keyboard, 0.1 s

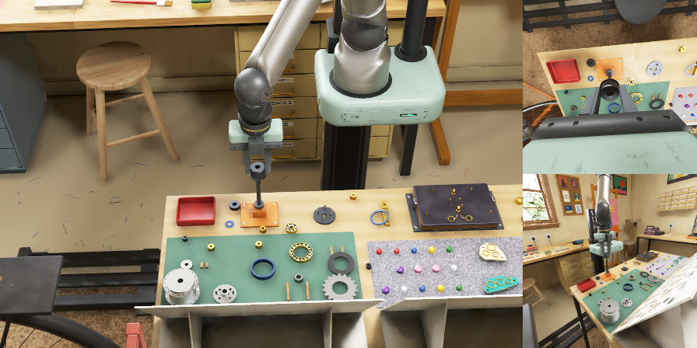R -40 1105 1114, 0 100 0, 100 0 2, 33. Base. Camera 1266, -2 71 70, 100 3 0

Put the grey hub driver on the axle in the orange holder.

> f3 x5
